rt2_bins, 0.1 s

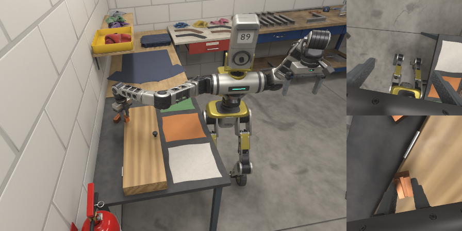R 114 -681 942, 0 -1 -100, -76 65 -1, 28. L 444 138 1287, 0 0 -100, 0 -100 0, 110. Base. Camera 1197 -352 1793, -78 -2 -62, 1 100 -5

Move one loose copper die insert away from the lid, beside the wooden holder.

0 114 133 128 129 128 140 255 128 128 128 128 128 128 0 128 128 128
